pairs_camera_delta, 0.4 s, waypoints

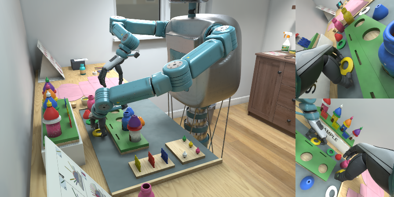R -173 -72 1123, 1 93 36, -92 15 -36, 62, tips 15 8 125, 21 85 125, 4 85 125. L -211 151 996, 1 93 38, 62 29 -73, 34, tips 16 -13 111, 15 -80 112, 6 -44 73. Base. Camera 520, -1 -93 -37

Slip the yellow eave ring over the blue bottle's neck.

R: position x=-1 y=+0 z=+0 grip=+1 thumb thumb_x=+0 thumb_y=+0 thumb_z=+0 index index_x=+0 index_y=+0 index_z=+0 middle middle_x=+0 middle_y=+0 middle_z=+0 | L: position x=+0 y=-4 z=-2 rotation rx=-0.4 ry=-0.1 rz=+0.3 grip=-18 thumb thumb_x=+0 thumb_y=-8 thumb_z=-1 index index_x=+1 index_y=+7 index_z=-2 middle middle_x=+0 middle_y=+0 middle_z=-4 | base forward=-1 left=+0 turn_left=+0.0
